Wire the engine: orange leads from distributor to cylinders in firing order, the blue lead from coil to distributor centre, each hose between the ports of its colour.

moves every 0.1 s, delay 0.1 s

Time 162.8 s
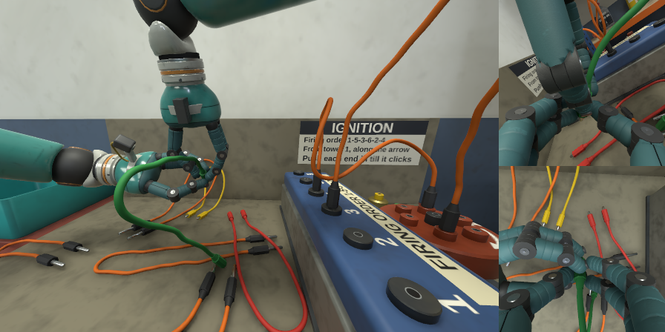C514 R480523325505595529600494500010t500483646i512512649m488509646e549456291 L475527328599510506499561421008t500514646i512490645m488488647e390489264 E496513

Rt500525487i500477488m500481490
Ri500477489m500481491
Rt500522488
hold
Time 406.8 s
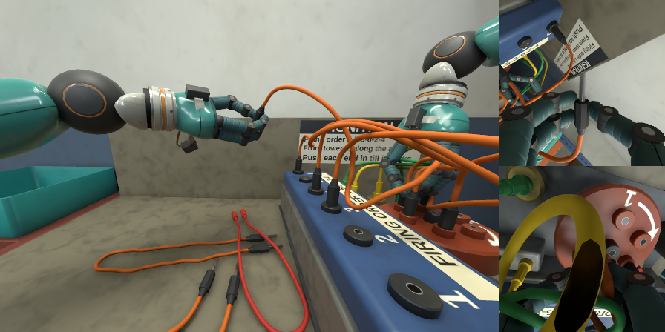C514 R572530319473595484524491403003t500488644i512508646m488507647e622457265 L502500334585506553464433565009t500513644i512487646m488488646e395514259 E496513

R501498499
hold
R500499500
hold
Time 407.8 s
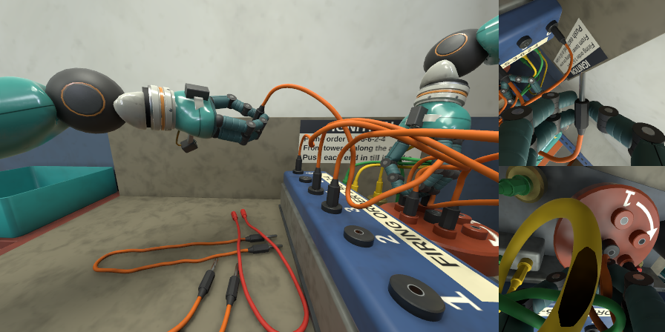C514 R572530319473595484524491403003t500487645i512508646m488507647e622457264 L502500333585506553464433565009t500513644i512487646m488488646e395514258 E496513

L500501500
hold
Lt500489496i500510497m500511496
R500500500500500500500
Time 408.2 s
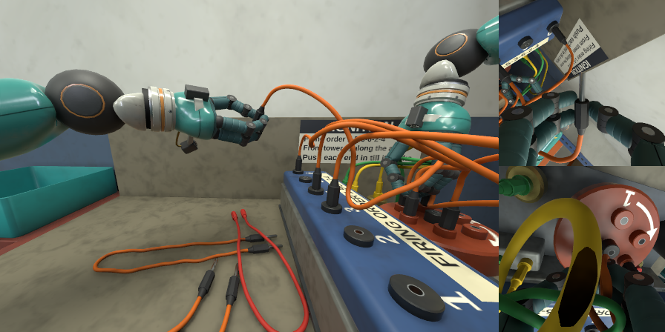C514 R572530319473595484524491403003t500488645i512508646m488507647e622457264 L502500333585506553464433565009t500513644i512487646m488488646e395514258 E496513

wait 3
Rt500522488i500483491m500481490
Rt500513493i500492495m500490494
Rt500499499i500506499m500505498
Rt500490501i500513501m500513500
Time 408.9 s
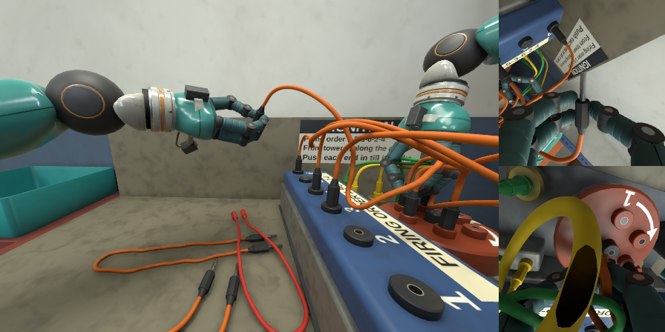C514 R572530319473595484524491403003t500487645i512508646m488508647e622457264 L502500333585506553464433565009t500514645i512487646m488489646e395514258 E496513

Rt500489501i500514501m500514500
Rt500489501i500513501m500513500
Rt500492501i500510500m500506500
Ri500508500m500501500
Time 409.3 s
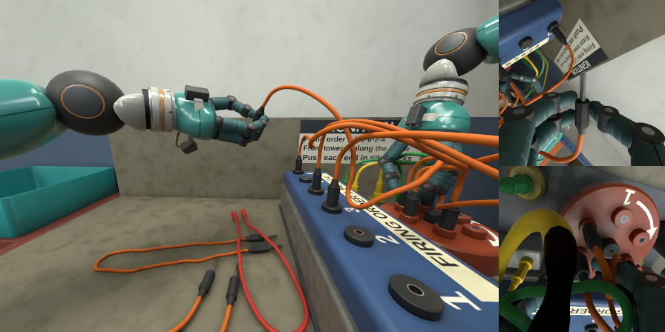C514 R571529319473595484524491403025t500478645i512520646m488521646e622457264 L502500333585506553464433565009t500514645i512487646m488489646e395514258 E496513

hold
Rt500499500
R501499499t500501500i500502501
R501492500500500501500t500502500i500501501
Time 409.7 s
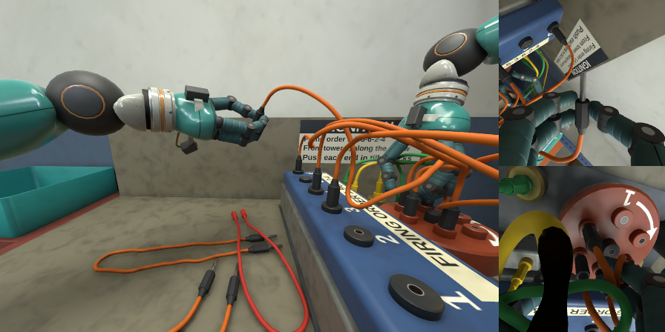C514 R572529319473595484524491403033t500473646i512525646m488522646e622457264 L502501333585506553464433565009t500514645i512487646m488489646e395514258 E496513

R502484500i500500501
R502478501t500502500i500499501
R502476501t500502500i500498501
R501479501t500502500i500498500
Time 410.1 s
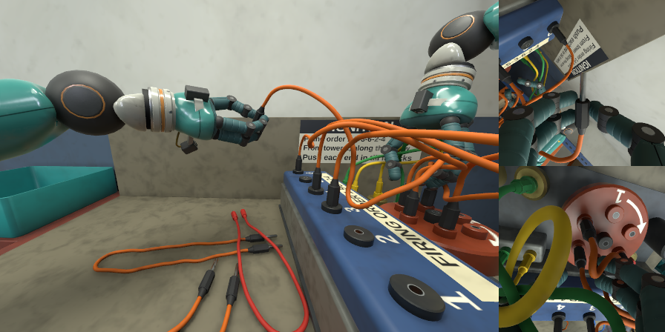C514 R572522319472595484524491403031t500476646i512525647m488522646e622455263 L502500333585506553464433565009t500514645i512487646m488489646e395514258 E496513

R500485501t500502500i500497500
R500492501i500497499
Ri500497499
Ri500497499
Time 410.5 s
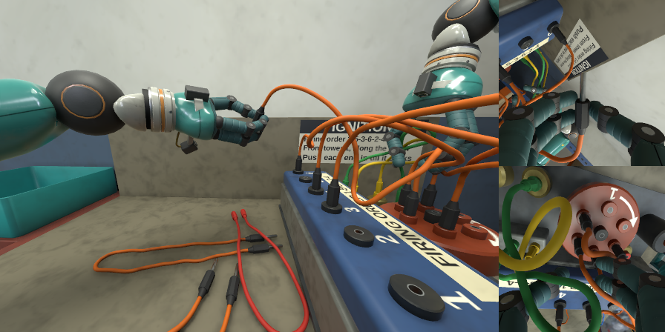C514 R572517319472595484524491403028t500478646i512523647m488522646e622453262 L502500333585506553464433565009t500514645i512487646m488489646e395514258 E496513

R500500500i500497499
hold
Ri500498499m500499501
L500499500
